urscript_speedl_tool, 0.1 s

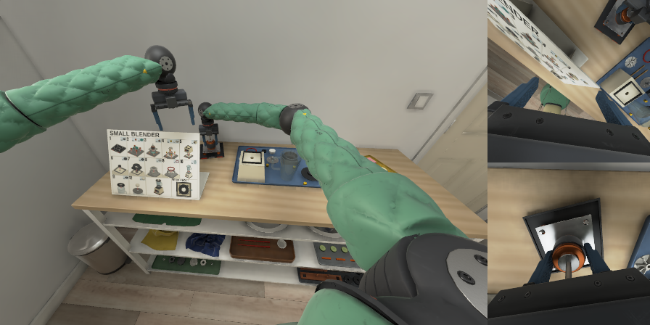R -203 533 870, 0 100 0, 99 0 17, 57. L -261 277 596, 0 100 0, 91 0 42, 110. Base. Camera 597, 0 62 79, 100 0 0

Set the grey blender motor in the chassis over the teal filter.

speedl(in_tool([0.000, 0.000, 0.000, 0.00, 0.00, 0.00]), a=5) # right
rq_move(96) # right
speedl(in_tool([0.000, 0.000, 0.000, 0.00, 0.00, 0.00]), a=5) # left
rq_move(0) # left
set_base([0.000, 0.000, 0.00])
